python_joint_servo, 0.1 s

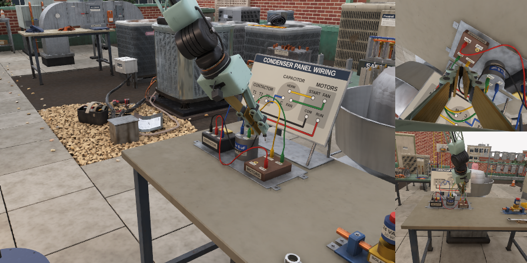R joints 44 55 96 -77 -18 18, 823 -624 159, 58 -15 -80, -23 91 -34, 10. Torso joints 256. Base. Camera 105 -1343 535, 52 77 -36, 83 -56 -1
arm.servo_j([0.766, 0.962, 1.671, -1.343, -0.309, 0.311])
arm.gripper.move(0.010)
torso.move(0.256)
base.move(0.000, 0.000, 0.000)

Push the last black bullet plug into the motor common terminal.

arm.servo_j([0.797, 0.996, 1.677, -1.301, -0.416, 0.374])
arm.gripper.move(0.000)
